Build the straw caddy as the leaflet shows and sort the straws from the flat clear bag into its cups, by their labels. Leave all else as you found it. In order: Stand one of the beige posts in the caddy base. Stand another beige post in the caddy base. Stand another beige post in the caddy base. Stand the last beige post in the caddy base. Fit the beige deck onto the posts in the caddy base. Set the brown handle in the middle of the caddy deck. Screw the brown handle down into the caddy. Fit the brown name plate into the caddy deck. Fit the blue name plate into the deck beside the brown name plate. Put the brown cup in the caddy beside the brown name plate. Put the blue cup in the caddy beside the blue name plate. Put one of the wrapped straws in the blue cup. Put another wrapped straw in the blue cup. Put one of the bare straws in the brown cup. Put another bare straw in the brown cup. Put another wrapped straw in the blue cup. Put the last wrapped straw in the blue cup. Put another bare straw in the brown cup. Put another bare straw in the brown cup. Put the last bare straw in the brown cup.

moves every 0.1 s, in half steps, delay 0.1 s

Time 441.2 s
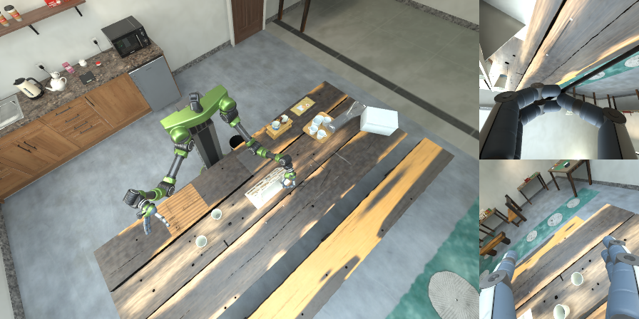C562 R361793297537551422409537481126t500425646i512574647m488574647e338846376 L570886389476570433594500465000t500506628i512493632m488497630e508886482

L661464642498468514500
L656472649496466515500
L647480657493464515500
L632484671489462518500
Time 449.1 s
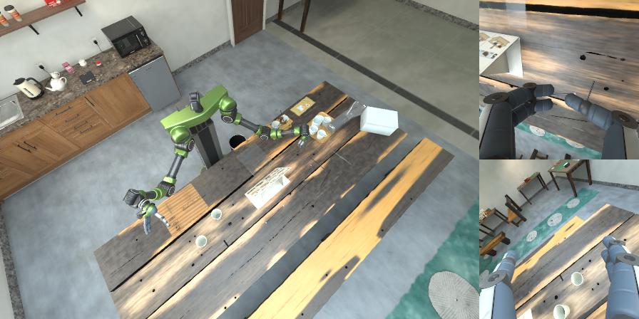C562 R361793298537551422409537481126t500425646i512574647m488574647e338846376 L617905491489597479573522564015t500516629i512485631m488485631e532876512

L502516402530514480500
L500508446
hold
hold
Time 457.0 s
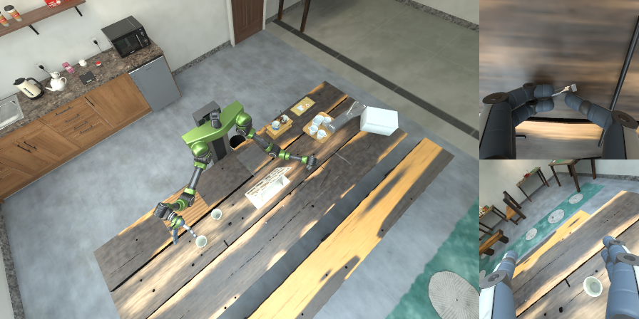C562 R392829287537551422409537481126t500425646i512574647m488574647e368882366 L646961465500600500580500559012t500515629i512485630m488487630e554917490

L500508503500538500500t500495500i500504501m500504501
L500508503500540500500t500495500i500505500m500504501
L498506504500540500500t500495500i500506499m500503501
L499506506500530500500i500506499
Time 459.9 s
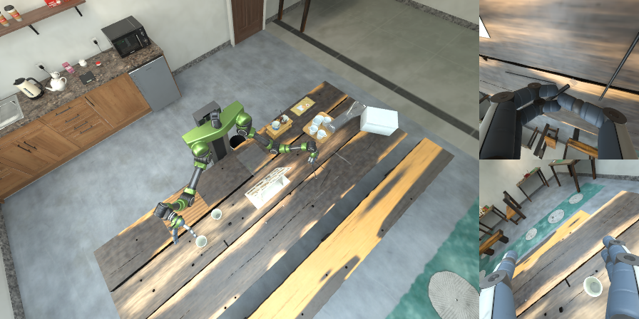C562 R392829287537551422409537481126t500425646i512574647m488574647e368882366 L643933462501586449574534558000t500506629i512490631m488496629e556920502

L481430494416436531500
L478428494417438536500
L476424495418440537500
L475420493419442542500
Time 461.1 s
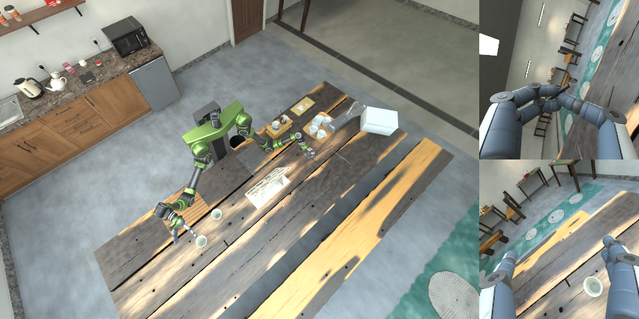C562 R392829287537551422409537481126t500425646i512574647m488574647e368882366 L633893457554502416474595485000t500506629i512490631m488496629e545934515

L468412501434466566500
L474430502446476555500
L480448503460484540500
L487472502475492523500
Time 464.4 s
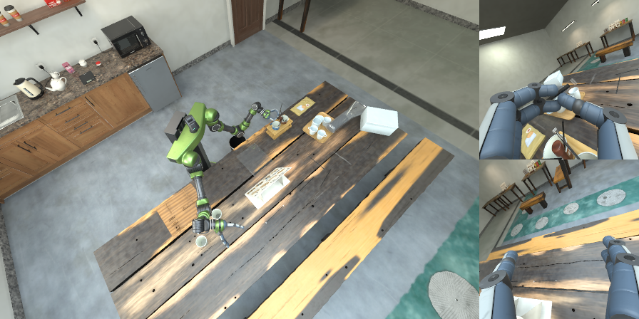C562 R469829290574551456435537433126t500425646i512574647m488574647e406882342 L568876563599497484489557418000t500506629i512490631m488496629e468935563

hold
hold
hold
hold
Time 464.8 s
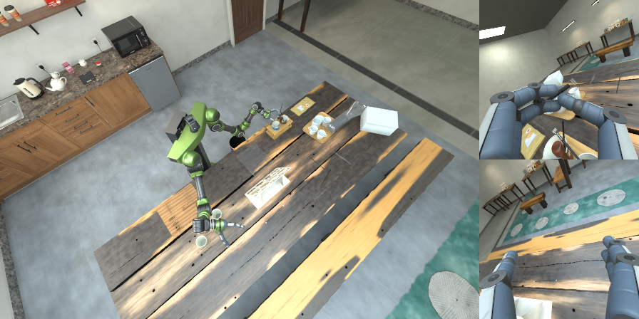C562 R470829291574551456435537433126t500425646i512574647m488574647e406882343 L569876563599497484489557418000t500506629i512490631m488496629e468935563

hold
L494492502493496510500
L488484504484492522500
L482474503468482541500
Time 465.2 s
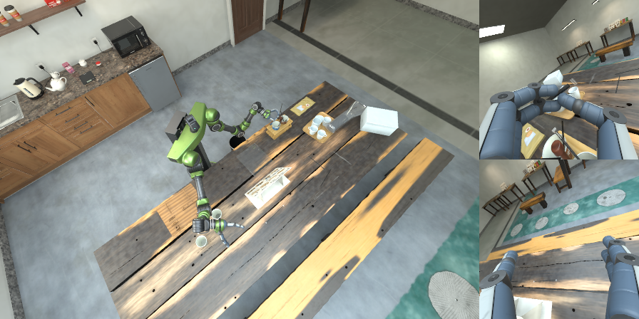C562 R469829291574551456435537433126t500425646i512574647m488574647e406882342 L568875563599499485488555417000t500506629i512490631m488496629e468935563

L483470500452476560500
L487472499435476570500
L495478496420484571500
L505488494409500562500
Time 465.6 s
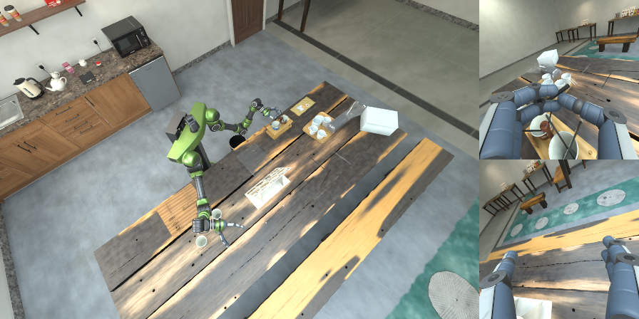C562 R469829290574551456435537433126t500425646i512574647m488574647e406882342 L566872563596527493486527405000t500506629i512490631m488496629e475928566

L516496491402516549500
L528502487406526534500
L535508484415530520500
L534510485435524510500
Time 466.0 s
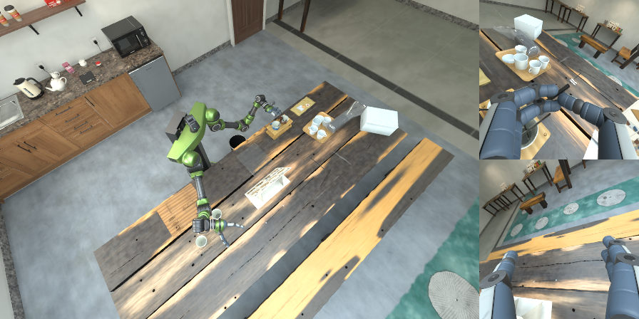C562 R469829291574551456435537433126t500425646i512574647m488574647e406882342 L569872561584543467478472407000t500506629i512490631m488496629e480921571

L526510488454516504500
L515504494474508502500
L505502496
hold
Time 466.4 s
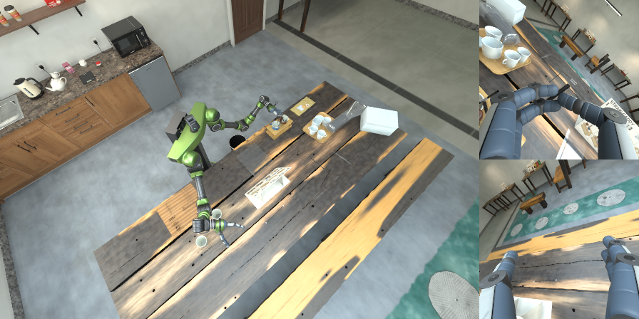C562 R469829291574551456435537433126t500425646i512574647m488574647e406882342 L573873558579536450471449419000t500506629i512490631m488496629e479921572

L498500501499500498500
L498498501
hold
hold
hold
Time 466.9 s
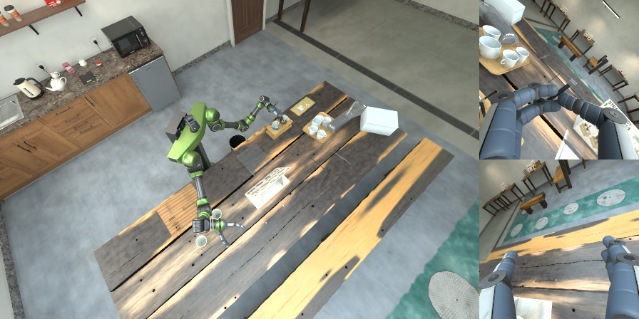C562 R469829291574551456435537433126t500425646i512574647m488574647e406882342 L573873558579535449471448420000t500506629i512490631m488496629e479922571

hold
hold
L497498500
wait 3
L496514505
L496532508
L494562512
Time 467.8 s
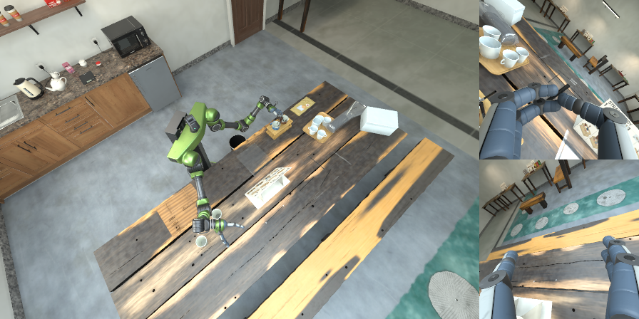C562 R469829291574551456435537433126t500425646i512574647m488574647e406882342 L573873558579535449471448420000t500506629i512490631m488496629e479922571

L492586513
L492606516
L492612516
L493602515
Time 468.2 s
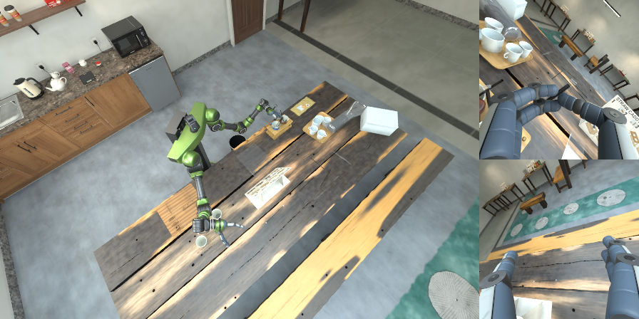C562 R469829291574551456435537433126t500425646i512574647m488574647e406882342 L572887560579534449471448420000t500506629i512490631m488496629e474928570

L494582512
L494558509
L496538508i500504498
L496520505t500500499i500502498m500498500
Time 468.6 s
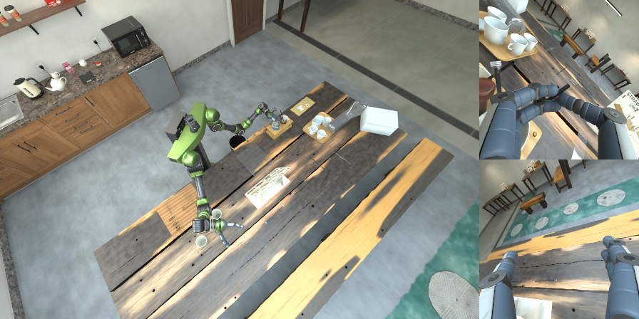C562 R469829291574551456435537433126t500425646i512574647m488574647e406882342 L572900562579534449471448420000t500506629i512490631m488496629e468933567

Lt500506500i500498499m500493501
L498502501t500509500i500495499m500489501
Lt500509501i500495500m500489502
Lm500494501
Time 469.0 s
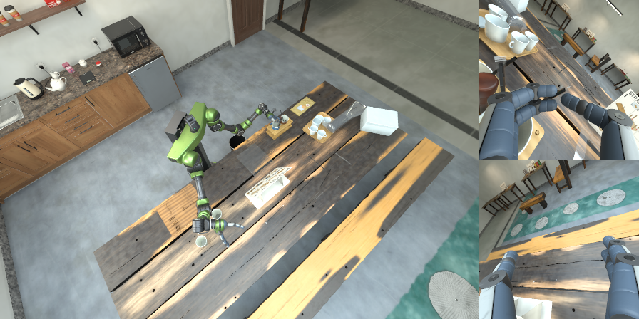C562 R469829291574551456435537433126t500425646i512574647m488574647e406882342 L571902562579535449471448420008t500513629i512487630m488489630e467934567

Lt500502500
hold
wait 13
R509516509504500505500t500508500i500492500m500492500 L497482500
R522536513510498510500t500512500i500488500m500488500 L493460498
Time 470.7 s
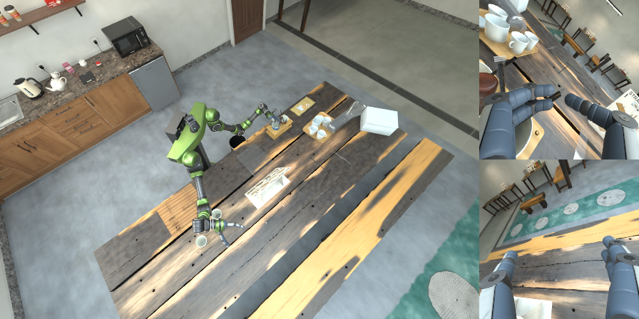C562 R469829291574551456435537433126t500425646i512574647m488574647e406882342 L571902562579535449471448420014t500516629i512485631m488485631e467934567

R546572526519498519500t500511500i500489500m500489500 L490420497503500500500
R564602537526498526500t500510499i500490499m500490499 L487388502505498504500
R577626545531498532500t500511500i500489500m500489500 L488360524509494506500
R584634550532500534500t500511500i500489500m500489500 L489348550512488506500
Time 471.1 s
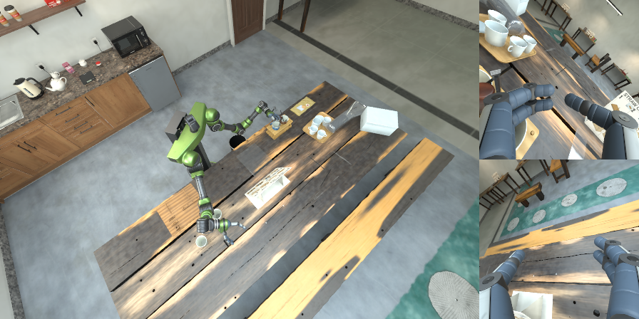C562 R474836293571558460433537435107t500437646i512561647m488561647e411885345 L571895561579535449471449419014t500516629i512485631m488485631e470931569

R583638553532500534500t500512500i500488500m500488500 L491344579513482508500
R582638554530502535500t500511497i500489496m500489496 L492348598513476508500
R580638555530504535500t500511492i500489491m500489491 L492350608513470508500
R580640555529504536500t500513486i500487485m500487485 L491354610513466508500
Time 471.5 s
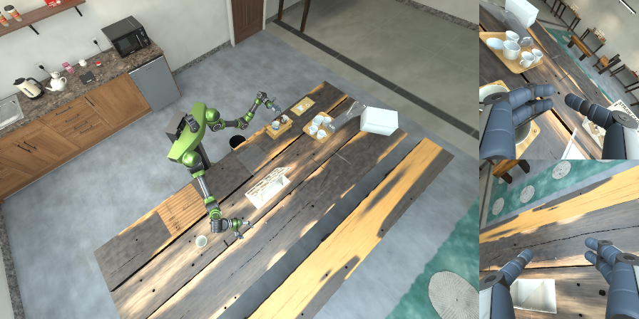C562 R489861302557578474426535442075t500453645i512545646m488545646e421893351 L570869572581542459480454414014t500516629i512485631m488485631e479917579

R580640558528506534500t500512487i500488488m500488488 L490354611511464509500
R578642559525506534500t500511492i500489493m500489493 L490358609510464507500
R578640562524508532500t500510496i500490497m500490497 L489370600509464506500
R576640563521510532500t500509499i500488499m500488499 L488388585508468504500
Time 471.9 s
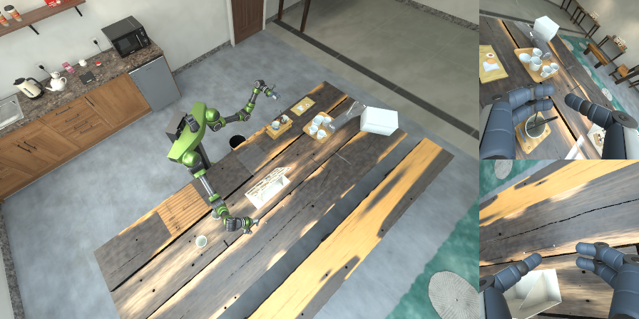C562 R502884311540591486418528450044t500469631i512529631m488529631e431900360 L569846590584549477499459409014t500516629i512485631m488485631e484898590

R573642566517510530500t500510500 L489416563507474502500
R570642565516512528500t500505498i500497499m500497499 L492442543504482502500
R568644566513512528500t500503500i500497500m500497500 L495468524503490500500
R567642568512512526500t500503499i500498500m500498500 L495484511
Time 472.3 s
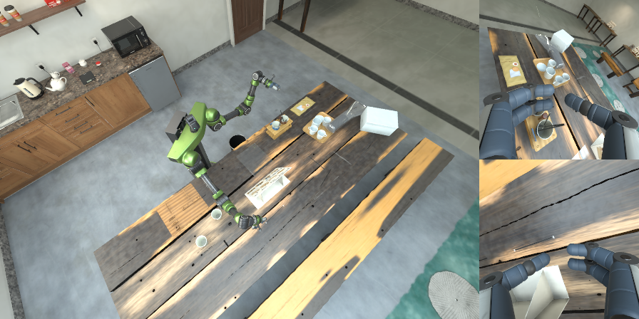C562 R514907321523597495412519457022t500480630i512519630m488519630e438906369 L568831602586551492514463408014t500516629i512485631m488485631e485884596

R565642572509512526500t500508496i500494498m500494498
R562638571507514522500t500501500i500499500m500499500
R556628566503514520500t500505497i500495498m500495498
R547610557501512514500t500499502i500500501m500500501
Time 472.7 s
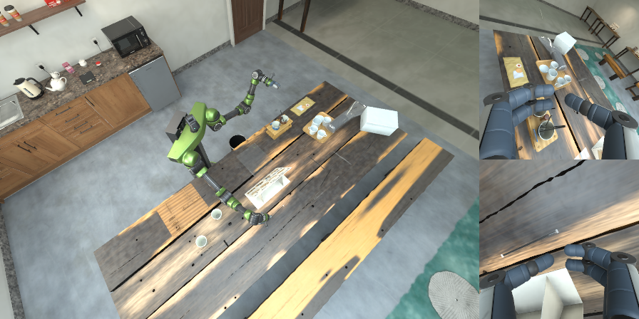C562 R524930332508600500407508464013t500485627i512515629m488515629e443910378 L568829604586551494516463408014t500516629i512485631m488485631e485882597

R533582542500508510500t500502500i500498500m500498500
R520556530499506506500t500497502i500502501m500502501
R510530517t500499502i500501501m500501501
hold
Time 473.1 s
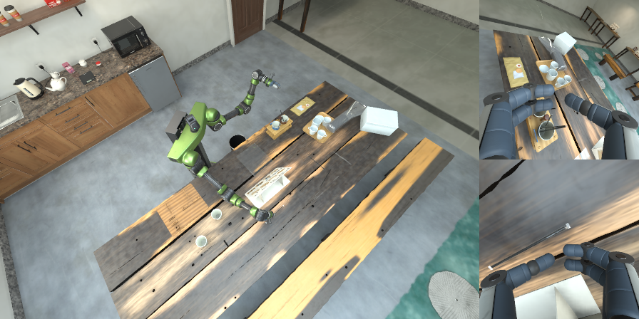C562 R531946340501600501405501470012t500485628i512514630m488514630e446912384 L568829604586551494516463408014t500516629i512485631m488485631e485882597

hold
hold
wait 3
R496498495
R497500492 L496496495
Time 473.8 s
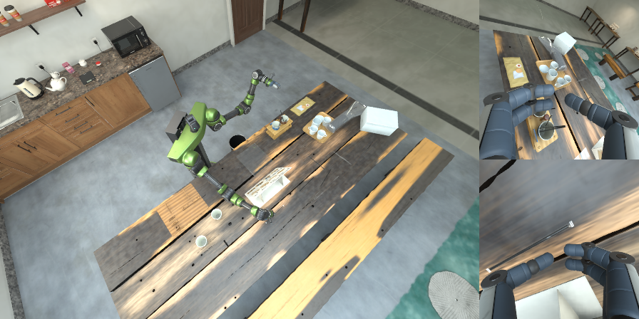C562 R532947341500600500405500470014t500484630i512515631m488515631e447913385 L568829604586551494516463408014t500516629i512485631m488485631e485882597

hold
hold
L496498498
R497498500
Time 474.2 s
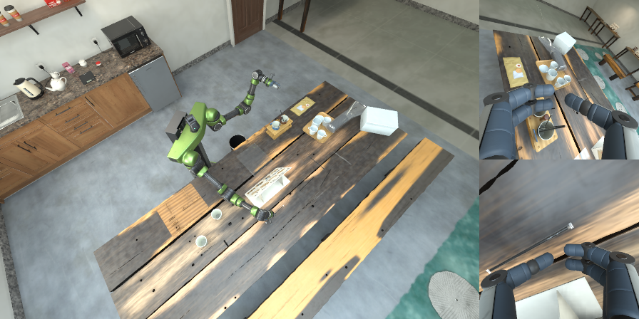C562 R532948340500600500405500470014t500484630i512515631m488515631e447912385 L568829603586551494516463408014t500516629i512485631m488485631e485882597

hold
R498502497
R502516489
R505532479
R509550471498498501500
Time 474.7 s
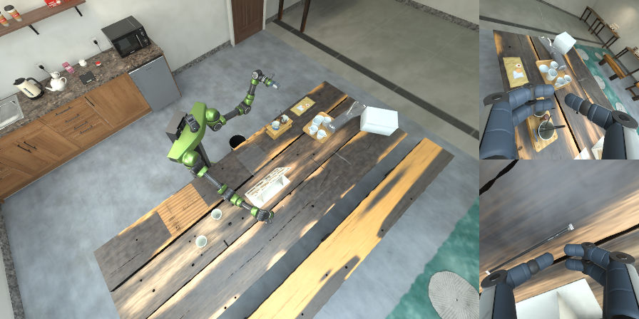C562 R532949340500600500404500470014t500484630i512515631m488515631e447912384 L568829603586551494516463408014t500516629i512485631m488485631e485882597

R508562470
R505560476
R501548487
R499534496
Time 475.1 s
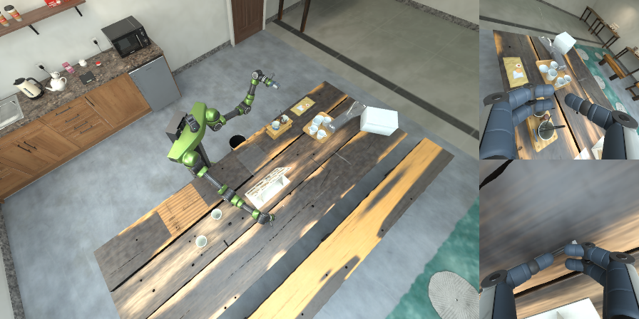C562 R533958335499600500405499470014t500484630i512515631m488515631e448908382 L568829603586551494516463408014t500516629i512485631m488485631e485882597

R497522500
hold
hold
hold
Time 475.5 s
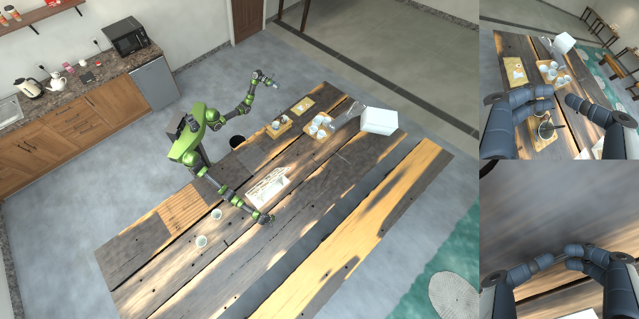C562 R534961335500600499405500470014t500484629i512515630m488515631e448908382 L568829603586551494516463408014t500516629i512485631m488485631e485882597

hold
hold
R496506501503500500500t500499500
R496506501503502500500t500504500i500496500m500496500
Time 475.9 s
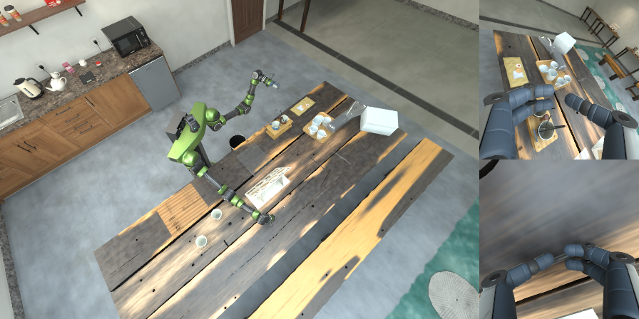C562 R534961335500600499405500470013t500484629i512515630m488515631e448908382 L568829603586551494516463408014t500516629i512485631m488485631e485882597

R497506500503514500500i500495500m500495500
R497506500501526502500t500504500
R497506500500538500500t500504500i500495500m500495500
R498506501500540500500t500504501i500496501m500495500
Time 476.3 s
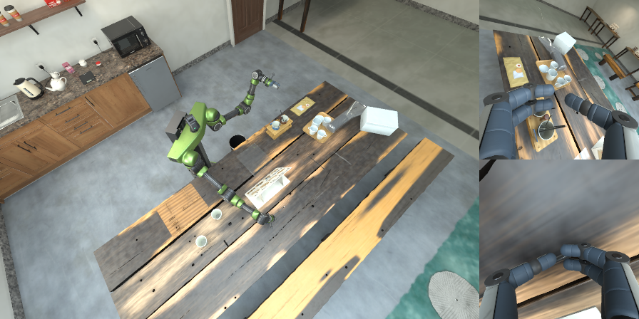C562 R534961335500600500403500478006t500488629i512510630m488512631e448909382 L568829603586551494516463408014t500516629i512485631m488485631e485882597

R497506502500532500500t500504501i500496501m500494500
Rt500505500i500497501
Rm500493499
R496506501t500502499m500497498
